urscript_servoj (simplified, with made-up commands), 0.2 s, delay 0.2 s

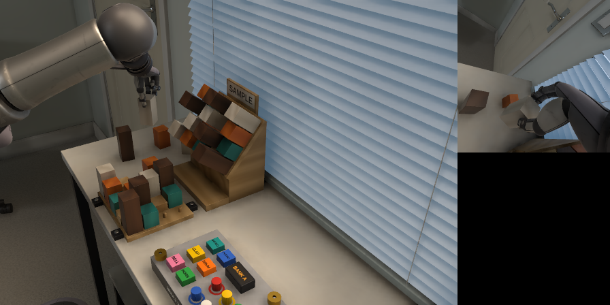R joints 118 26 60 111 -102 -38 51, 473 70 905, 1 0 -100, 73 68 1, 31, tips 13 16 104, 20 60 105, 5 60 105, -8 35 47. Torso joints 705. Base. Camera 49 -951 1390, 48 71 -51, 83 -56 0
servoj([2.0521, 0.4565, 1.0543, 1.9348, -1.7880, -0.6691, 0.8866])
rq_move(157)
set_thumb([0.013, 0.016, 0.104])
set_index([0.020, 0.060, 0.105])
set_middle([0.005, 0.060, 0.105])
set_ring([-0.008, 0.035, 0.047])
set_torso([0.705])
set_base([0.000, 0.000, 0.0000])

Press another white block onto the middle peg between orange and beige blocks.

servoj([2.1074, 0.7502, 0.9901, 2.1796, -1.5802, -0.5720, 0.3464])
rq_move(203)
set_thumb([0.014, 0.032, 0.101])
set_index([0.019, 0.052, 0.104])
set_middle([0.005, 0.051, 0.102])
set_ring([-0.008, 0.035, 0.048])
